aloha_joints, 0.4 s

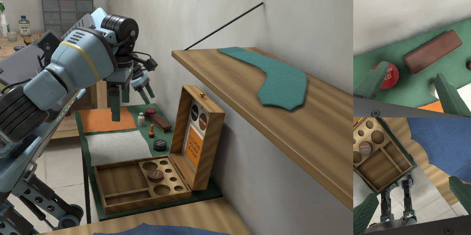R joints 170 43 -95 91 127 -115 55, 432 -249 399, 0 0 -100, 0 -100 0, 110. L joints 146 106 -103 128 -97 72 15, 416 472 117, 50 -8 -86, -15 -99 0, 73. Torso joints 334. Base. Camera 621 -1094 799, -4 90 -44, 100 7 6
[2.543, 1.842, -1.804, 2.238, -1.691, 1.252, 0.267, 0.66, 2.959, 0.748, -1.665, 1.585, 2.221, -2.009, 0.958, 1.00, 0.334, 0.000, 0.000, 0.000]

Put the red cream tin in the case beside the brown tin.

[2.468, 1.887, -1.850, 2.130, -1.727, 1.140, 0.164, 0.66, 2.959, 0.749, -1.665, 1.585, 2.221, -2.009, 0.958, 1.00, 0.334, 0.000, 0.000, 0.000]
